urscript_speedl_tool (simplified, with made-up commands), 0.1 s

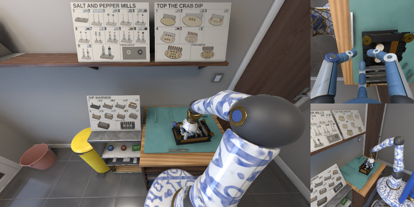R 203 604 386, -2 100 1, 44 0 90, 30, tips 0 -23 146, 19 11 146, -20 12 147. Base. Camera 755, 0 65 76, 100 0 0

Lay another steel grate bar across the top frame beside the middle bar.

speedl(in_tool([0.036, -0.077, 0.056, -0.01, -0.03, -0.69]), a=5)
rq_move(202)
set_thumb([0.000, 0.000, 0.000])
set_index([0.000, 0.000, 0.000])
set_middle([0.000, 0.000, 0.000])
set_base([0.000, 0.000, 0.00])
